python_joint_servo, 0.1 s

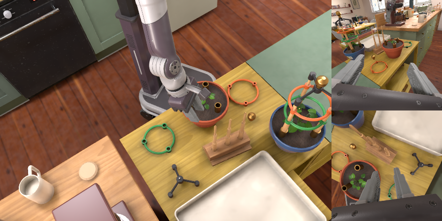R joints 51 54 -6 106 50 22 79, 401 -508 1049, 34 3 -94, 7 -100 -1, 32. L joints 22 67 20 114 -97 -76 140, 325 62 1042, 17 -97 -19, -94 -10 -32, 94. Torso joints 891. Base. Camera 623 -911 1876, -33 39 -86, 88 46 -12
right.servo_j([0.890, 0.938, -0.096, 1.846, 0.871, 0.383, 1.381])
right.gripper.move(0.032)
left.servo_j([0.377, 1.173, 0.345, 1.988, -1.692, -1.326, 2.435])
left.gripper.move(0.094)
torso.move(0.891)
base.move(0.000, 0.000, 0.000)

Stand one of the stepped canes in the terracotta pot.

right.servo_j([0.865, 0.996, -0.100, 1.783, 0.859, 0.380, 1.417])
left.servo_j([0.377, 1.173, 0.345, 1.988, -1.692, -1.326, 2.436])
